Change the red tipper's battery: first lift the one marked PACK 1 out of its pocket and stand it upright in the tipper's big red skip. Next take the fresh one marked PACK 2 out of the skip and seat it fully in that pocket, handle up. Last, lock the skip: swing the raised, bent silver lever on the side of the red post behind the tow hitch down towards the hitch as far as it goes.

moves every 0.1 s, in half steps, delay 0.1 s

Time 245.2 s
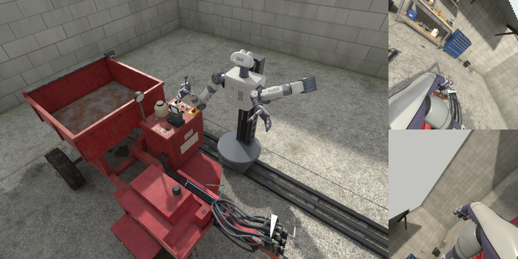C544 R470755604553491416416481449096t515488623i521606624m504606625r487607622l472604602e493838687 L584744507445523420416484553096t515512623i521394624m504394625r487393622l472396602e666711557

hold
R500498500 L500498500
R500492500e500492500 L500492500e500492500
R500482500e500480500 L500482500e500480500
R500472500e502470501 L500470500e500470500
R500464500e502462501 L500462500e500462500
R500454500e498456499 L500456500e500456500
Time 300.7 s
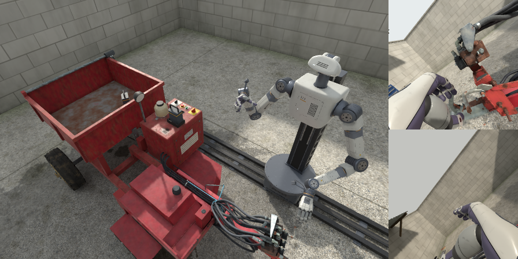C544 R569726533540491409409481462096t515488623i521606624m504606625r487607622l472604602e604809611 L643863413480589459540546579040t515480624i521425625m504426625r487425621l473423609e739812478

L495528490498494503500e478510512
hold
hold
hold
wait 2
L502498497
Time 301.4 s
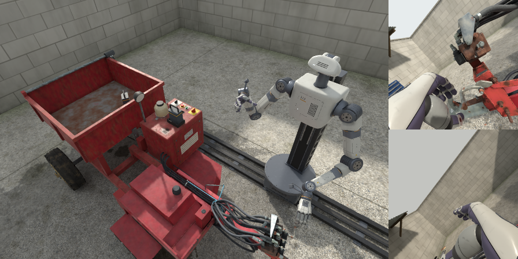C544 R569726533540491409409481462096t515488623i521606624m504606625r487607622l472604602e604809611 L642867412480588457537547580040t515480624i521425625m504426625r487425621l473423609e736813480

hold
hold
hold
L491512487
L484528476498500499500
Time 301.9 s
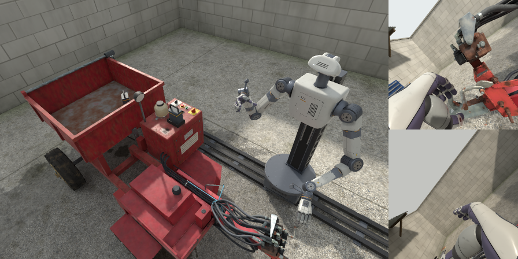C544 R570726533540491409409480462096t515488623i521606624m504606625r487607622l472604602e604809611 L642867411480588457537547580040t515480624i521425625m504426625r487425621l473423609e736813479

L482542472
L484550476
L492550483
L498548492
L501546498
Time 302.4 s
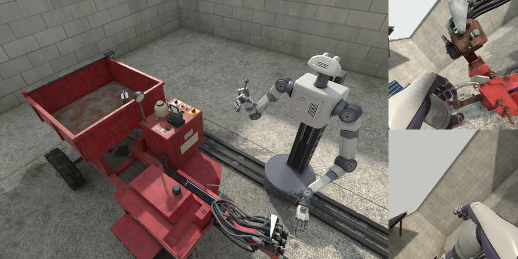C544 R570726533540491409409480462096t515488623i521606624m504606625r487607622l472604602e604809611 L639878405480588456537548579040t515480624i521425625m503425625r487425621l473423609e726814480

L500552504
L496562507i499503500
L490560508i498506499m502503500
L484548514i497507499m504503500
L481538519i497508499m504503500
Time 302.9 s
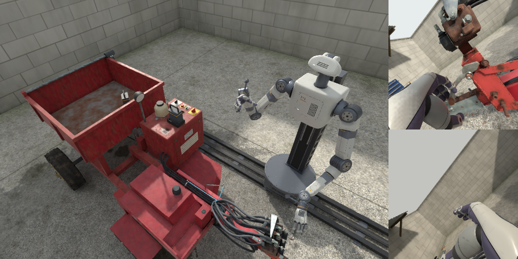C544 R570726533540491409409480462096t515488623i521606624m504606625r487607622l472604602e604809611 L639889405480587455536549580043t515480624i523421626m501423625r487425621l473423609e719815481

L477534521i497509499m505504500
L476528523i497510499m505505499
L478518519i496510499m506506499
L484506514i496511499
Lm506507498
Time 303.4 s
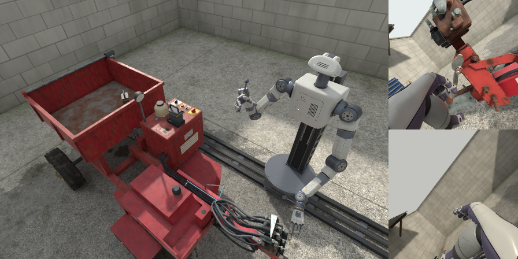C544 R570726533540491409409480462096t515488623i521606624m504606625r487607622l472604602e604809611 L637894407481588456536548580042t515480624i523423626m501423626r487426621l473423609e713815481

Li496511498m507507498
Li495511498m507508498
L490492512t500513500i495497499m508495498r500491501l500488500
L492476509t500525500i494482500m511480498r500482501l500478496
L497452508t500526500i493474499m511475499r500475501l500476493
L502426508t500520499i492474497m512474499r500477499l500486494e558500501
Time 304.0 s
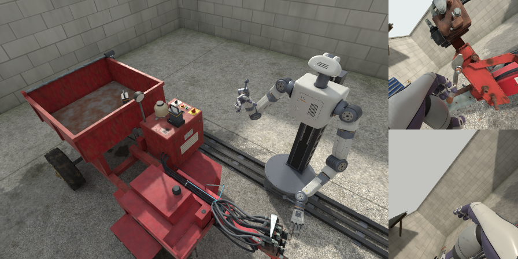C544 R569726532540491409409481462096t515488623i521606624m504606625r487607622l472604602e604809611 L637892408481588457536547581069t515497625i521414626m505412625r487413623l472407608e717816482

L527428522t500511498i499488498m501484499l500493496
L535426539i501495499m496494500r500492499
L544426554i502498499m496499500
L546424562
L545424564m498501500e586486517
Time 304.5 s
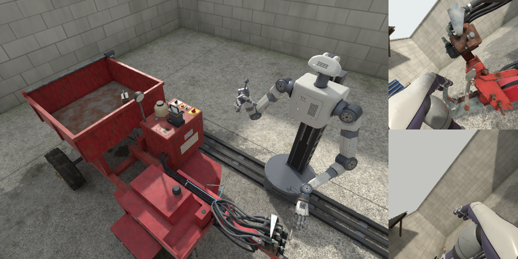C544 R570726533540491409409480462096t515488623i521606624m504606625r487607622l472604602e605809611 L644873416480588457537547580096t515512623i520397625m506393625r487393622l472396602e738815487

L546422562
L540432556
L531446544
L521466527
L509484513
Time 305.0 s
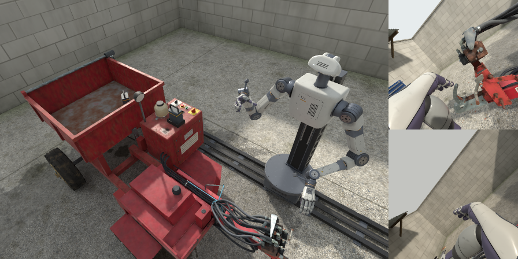C544 R570726533540491409409480462096t515488623i521606624m504606625r487607622l472604602e604809611 L653856430480588457537548580096t515512623i521398626m504393625r487393622l472396602e752811490

hold
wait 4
L500502500
hold
hold
hold
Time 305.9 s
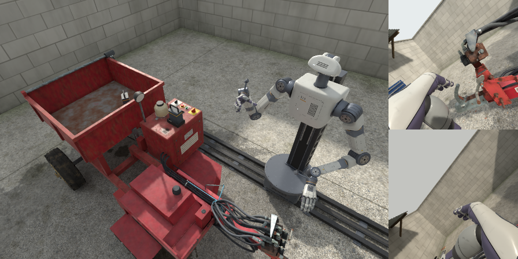C544 R570726533540491409409481462096t515488623i521606624m504606625r487607622l472604602e604809611 L654856431480588457537548580096t515512623i521398626m504393625r487393622l472396602e753811491

hold
hold
hold
hold
hold
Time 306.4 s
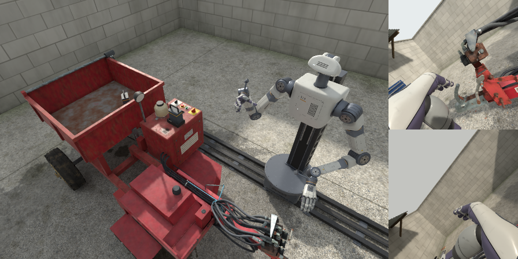C544 R570726533540491409409481462096t515488623i521606624m504606625r487607622l472604602e604809611 L654856431480588457537548580096t515512623i521398626m504393625r487393622l472396602e753811491

hold
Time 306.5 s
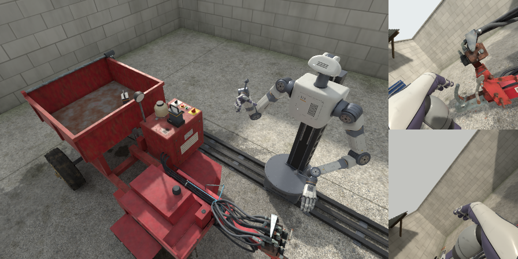C544 R570726533540491409409481462096t515488623i521606624m504606625r487607622l472604602e604809611 L654856431480588457537548580096t515512623i521398626m504393625r487393622l472396602e753811491

hold
hold
hold
hold
hold
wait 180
done
